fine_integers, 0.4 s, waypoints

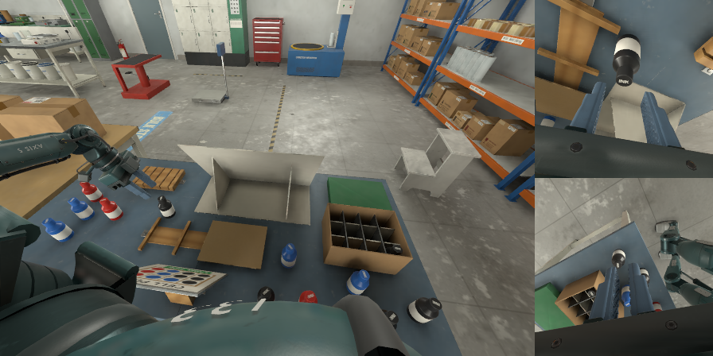R 330 -350 322, 0 0 -100, -100 0 0, 13. L 360 547 133, 21 -37 -90, 88 48 0, 42. Base. Head 23 43. Camera 105 32 586, 68 28 -68, 39 -92 0
33045,-34997,32151,22180,-22215,53,1253,36024,54689,13327,13964,23586,-3103,4193,0,0,0,3986,7489

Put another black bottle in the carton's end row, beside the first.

33067,-34995,32147,22180,-22214,52,1253,36826,53097,8887,13934,23521,-3177,4193,-6,4,1,3977,7489
